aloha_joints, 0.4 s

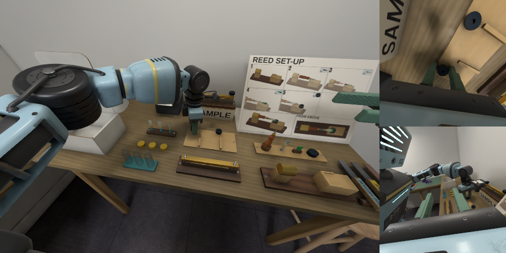R joints 99 74 -49 105 -12 63 -73, 478 -246 260, 1 100 0, 100 -1 1, 48. L joints 136 10 -105 64 105 -83 -24, 630 59 22, 0 -1 -100, -97 -25 0, 31. Torso joints 256. Base. Camera 242 13 383, 74 12 -67, 16 -99 0
[2.375, 0.176, -1.831, 1.116, 1.832, -1.440, -0.413, 0.29, 1.727, 1.291, -0.858, 1.831, -0.206, 1.091, -1.267, 0.44, 0.256, 0.000, 0.000, 0.000]

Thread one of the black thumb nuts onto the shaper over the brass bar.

[2.379, 0.177, -1.828, 1.115, 1.834, -1.447, -0.413, 0.01, 1.726, 1.291, -0.858, 1.831, -0.206, 1.091, -1.267, 0.44, 0.256, 0.000, 0.000, 0.000]
